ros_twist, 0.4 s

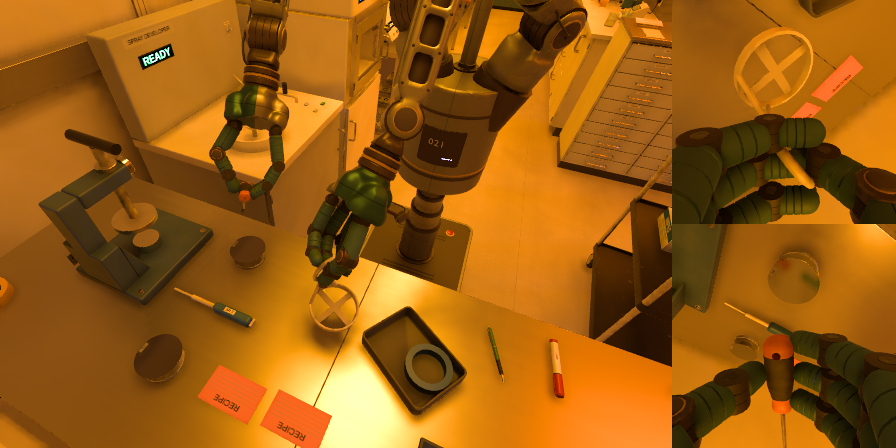R 750 -387 245, 58 9 -81, -46 86 -23, 27, tips 0 -33 231, 37 17 234, 0 22 234, -37 19 234. L 861 -124 184, 62 -20 -76, 68 63 39, 0, tips 0 23 235, 37 23 199, 0 9 206, -37 23 199. Camera 1271 74 782, -65 -28 -71, -41 91 2

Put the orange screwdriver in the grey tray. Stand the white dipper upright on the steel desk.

right_twist: {linear: {x: 0.000, y: 0.000, z: 0.000}, angular: {x: 0.00, y: 0.00, z: 0.00}}
right_gripper: {position: 0.012}
right_thumb: {thumb_x: 0.000, thumb_y: 0.000, thumb_z: 0.000}
right_index: {index_x: 0.000, index_y: 0.000, index_z: 0.000}
right_middle: {middle_x: 0.000, middle_y: 0.000, middle_z: 0.000}
right_ring: {ring_x: 0.000, ring_y: 0.000, ring_z: 0.000}
left_twist: {linear: {x: -0.018, y: -0.055, z: -0.059}, angular: {x: 0.26, y: -0.06, z: -0.08}}
left_gripper: {position: 0.000}
left_thumb: {thumb_x: 0.000, thumb_y: 0.000, thumb_z: 0.000}
left_index: {index_x: 0.000, index_y: 0.000, index_z: 0.000}
left_middle: {middle_x: 0.000, middle_y: -0.003, middle_z: 0.002}
left_ring: {ring_x: 0.000, ring_y: -0.001, ring_z: -0.003}
